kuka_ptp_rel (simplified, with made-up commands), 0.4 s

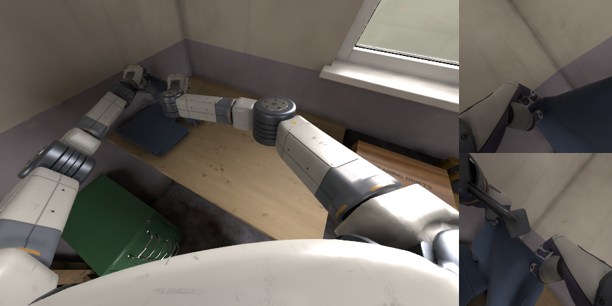R joints 79 -8 -93 51 3 -61 90, 779 111 187, 64 -4 -77, 77 0 64, 2, tips 18 45 121, 18 63 126, 4 60 126, -13 54 122, -28 55 109. L joints 67 23 -59 39 16 -6 47, 895 261 187, 71 -11 -70, -70 5 -72, 2, tips 22 -41 123, 28 -60 126, 3 -58 125, -12 -52 120, -28 -55 109. Torso joints 667. Base. Head -9 54. Camera 123 -12 589, 58 -9 -81, -15 -99 0

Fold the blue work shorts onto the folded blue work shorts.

R: PTP_REL {A1 -1.28, A2 -1.35, A3 -0.60, A4 -0.23, A5 -2.71, A6 0.35, A7 1.88}
R: GRIP(0.0)
L: PTP_REL {A1 -2.70, A2 2.07, A3 3.00, A4 2.58, A5 -1.73, A6 0.39, A7 -0.63}
L: GRIP(0.0)
